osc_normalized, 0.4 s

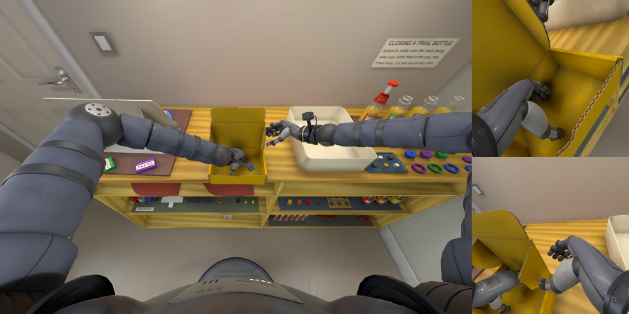R 603 -133 985, -2 78 -62, 100 3 0, 53, tips 15 13 124, 21 80 126, 3 80 126, -12 81 122, -28 83 109. L 542 -5 856, 1 0 -100, -91 42 -1, 79, tips 15 1 124, 20 -94 125, 4 -93 124, -12 -94 122, -28 -95 107. Base. Head 0 52. Camera 122 0 1459, 62 0 -78, 0 -100 0

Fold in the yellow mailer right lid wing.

[0.018, -0.070, -0.001, 0.000, -0.005, -0.075, -0.08, 0.000, 0.000, 0.000, 0.000, 0.000, 0.000, 0.000, 0.000, 0.000, 0.000, 0.000, 0.000, 0.000, 0.000, 0.000, 0.000, 0.000, 0.000, 0.000, 0.000, 0.000, -0.61, 0.000, 0.000, 0.000, 0.000, 0.000, 0.000, 0.000, 0.000, 0.000, 0.000, 0.000, 0.000, 0.000, 0.000, 0.000, 0.000, 0.000, 0.000, 0.000, 0.000]
